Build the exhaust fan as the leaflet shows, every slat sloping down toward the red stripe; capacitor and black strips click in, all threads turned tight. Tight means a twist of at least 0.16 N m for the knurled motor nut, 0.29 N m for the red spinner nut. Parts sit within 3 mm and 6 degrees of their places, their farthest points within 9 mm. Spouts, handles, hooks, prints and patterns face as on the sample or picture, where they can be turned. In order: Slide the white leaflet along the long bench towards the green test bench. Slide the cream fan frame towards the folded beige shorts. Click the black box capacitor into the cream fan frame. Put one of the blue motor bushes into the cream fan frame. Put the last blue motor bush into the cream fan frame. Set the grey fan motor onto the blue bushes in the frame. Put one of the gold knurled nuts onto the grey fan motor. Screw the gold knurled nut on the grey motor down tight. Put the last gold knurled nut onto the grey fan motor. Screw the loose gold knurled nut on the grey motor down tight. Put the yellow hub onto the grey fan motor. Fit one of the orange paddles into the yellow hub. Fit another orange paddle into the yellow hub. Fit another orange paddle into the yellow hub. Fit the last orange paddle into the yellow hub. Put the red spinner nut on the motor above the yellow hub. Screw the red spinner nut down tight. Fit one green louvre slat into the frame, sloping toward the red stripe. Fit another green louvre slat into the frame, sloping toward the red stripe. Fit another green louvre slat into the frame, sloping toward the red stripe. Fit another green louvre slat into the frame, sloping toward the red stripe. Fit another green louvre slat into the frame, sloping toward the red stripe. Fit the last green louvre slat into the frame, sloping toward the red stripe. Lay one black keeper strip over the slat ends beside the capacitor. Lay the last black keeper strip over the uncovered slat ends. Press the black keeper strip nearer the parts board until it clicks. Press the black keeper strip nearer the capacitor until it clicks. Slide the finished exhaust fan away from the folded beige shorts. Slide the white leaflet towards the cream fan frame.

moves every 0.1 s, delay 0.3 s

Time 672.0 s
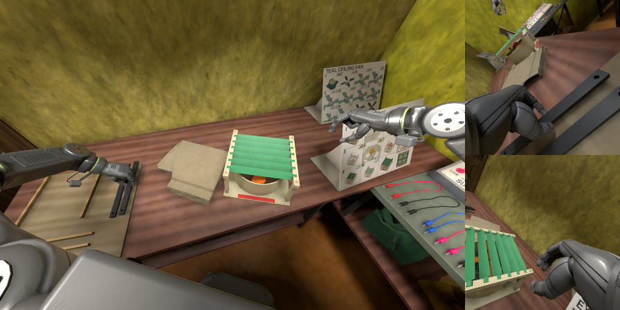C549 R577583339474594520453469583025t513520604i520558605m506558605r491534555l482533550e624565243 L393647337500600500402500482006t513474605i513447606m506463555r492466550l482466545e378560276 E514549

L500498499t501491497r500499499
hold
hold
L501490499
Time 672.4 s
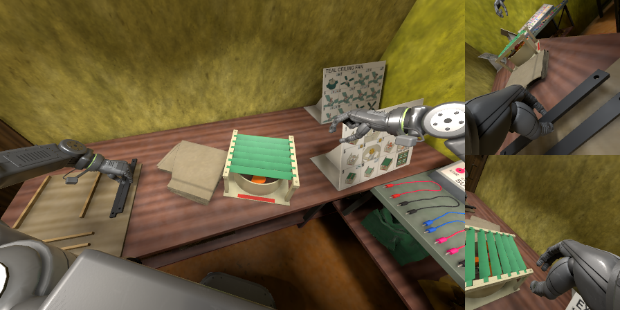C549 R577583339474594520453469582025t513520604i520558605m506558605r491534555l482533550e624565243 L393644337500600500402500482007t513474605i513447606m506462554r492466549l482465544e377559274 E514549

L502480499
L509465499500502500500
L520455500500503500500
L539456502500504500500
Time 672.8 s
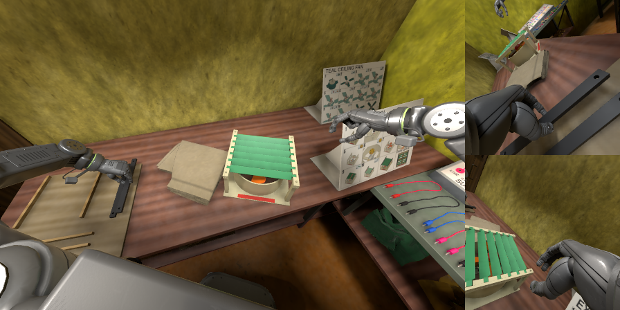C549 R577583339474594520453469583025t513520604i520558605m506558605r491534555l482533550e624565243 L393643337500600500402500482007t513475605i513448606m506462554r492465548l482465544e377559274 E514549

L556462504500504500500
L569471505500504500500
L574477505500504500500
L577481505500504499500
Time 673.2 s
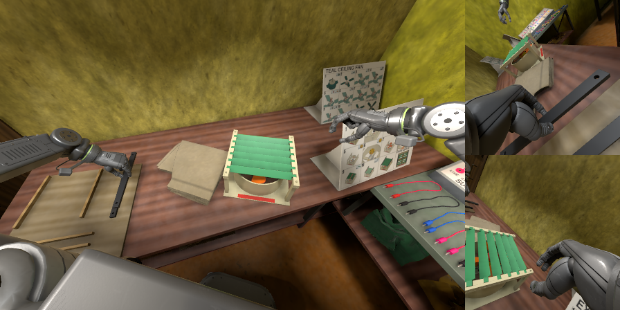C549 R577583339474594520453469582025t513520604i520558605m506558605r491534555l482533550e624565243 L398631337499600500401499485007t513475605i513448606m506462554r492465548l482465544e375558269 E514549

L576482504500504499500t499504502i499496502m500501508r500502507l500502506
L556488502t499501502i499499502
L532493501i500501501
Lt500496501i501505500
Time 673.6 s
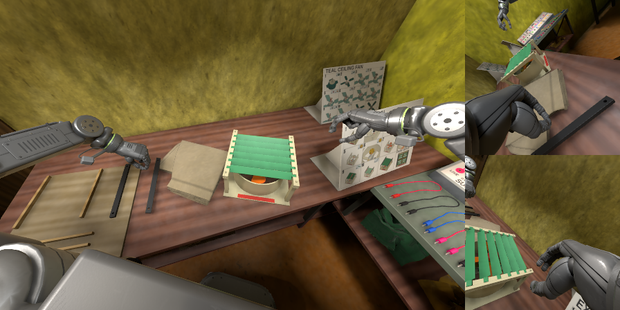C549 R577583339474594520453469583025t513520604i520558605m506558605r491534555l482533550e623565243 L418623339499600500401499489000t514467603i514456604m506462554r492465548l482465544e376557272 E514549

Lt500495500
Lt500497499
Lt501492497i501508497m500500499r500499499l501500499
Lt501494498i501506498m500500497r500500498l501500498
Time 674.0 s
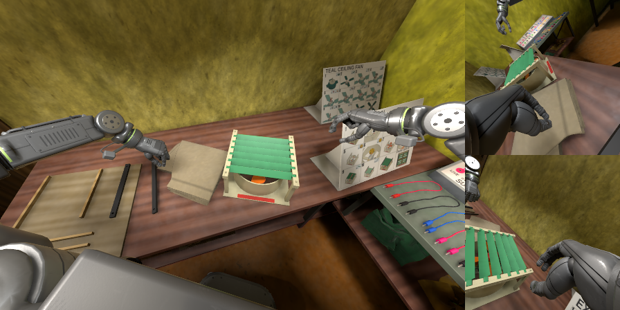C549 R577583339474594520453469583025t513520604i520558605m506558605r491534555l482533550e623565243 L434620340499600500400499492000t513468605i514455606m506463562r492467555l482467550e378556278 E514549

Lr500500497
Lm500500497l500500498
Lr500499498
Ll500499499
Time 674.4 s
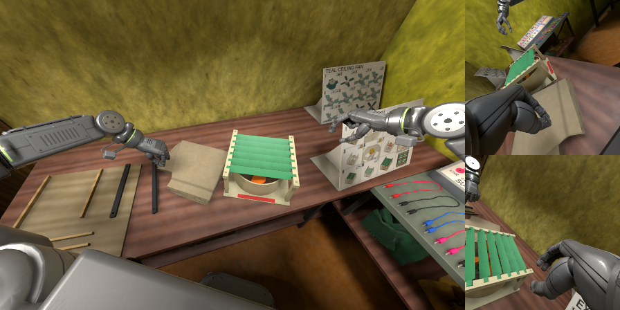C549 R577583339474594520453469583025t513520604i520558605m506558605r491534555l482533550e623565243 L435620340499600500400499492000t513466605i514458605m506463561r492466554l482467549e378556278 E514549

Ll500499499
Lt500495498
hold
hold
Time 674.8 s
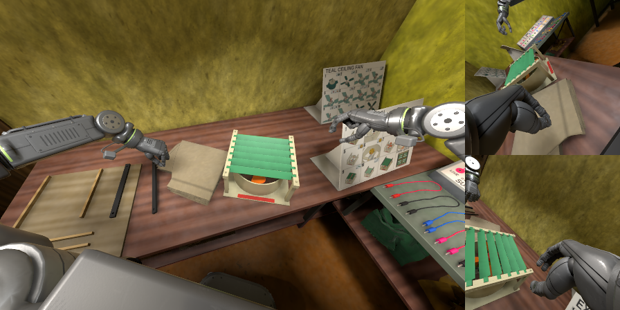C549 R577583339474594520453469582025t513520604i520558605m506558605r491534555l482533550e623565243 L435620340499600500400499492000t513466605i515457605m506463558r492466551l482467547e378556278 E514549

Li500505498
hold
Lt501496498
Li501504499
